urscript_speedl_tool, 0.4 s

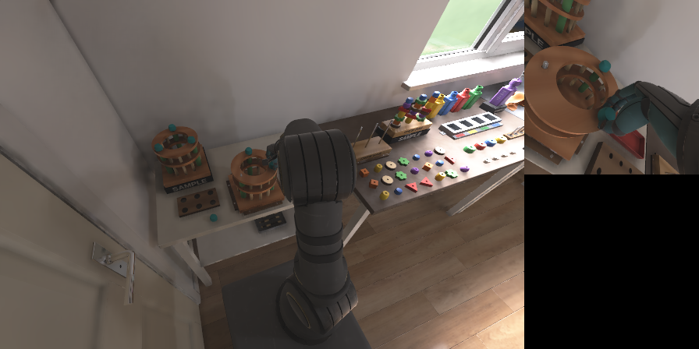R 39 574 532, -1 100 -2, -31 2 95, 20, tips 12 22 105, 21 54 106, 5 55 105. Base. Camera 743, 0 76 64, 100 0 0

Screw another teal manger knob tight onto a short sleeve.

speedl(in_tool([-0.002, 0.001, 0.001, 0.00, 0.00, 1.56]), a=5)
rq_move(239)
set_thumb([0.000, 0.000, 0.000])
set_index([0.000, 0.000, 0.000])
set_middle([0.000, 0.000, 0.000])
set_base([0.000, 0.000, 0.000])
